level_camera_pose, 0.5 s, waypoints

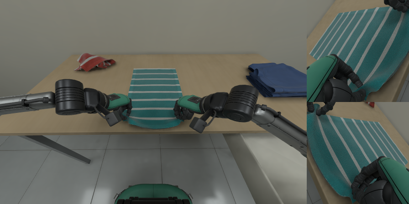R 112 358 230, -3 100 4, -55 -5 83, 0, tips 16 47 121, 21 56 124, 4 57 124, -13 54 122, -27 56 109. L -114 357 236, 0 100 0, -52 0 -85, 0, tips 16 -39 123, 16 -56 124, 7 -45 63, -10 -43 56, -22 -42 51. Base. Head 0 35. Camera 1196, 0 75 66, 100 0 0
R528590308497600504445495583000t500500500i500500500m500500500r500500500l500500500 L472589309500600500448500415000t500500500i500500500m500500500r500500500l500500500 B500500500 E500500

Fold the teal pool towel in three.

R528586309t501505498i499495498m500498499 L471585310t501488495i502513495
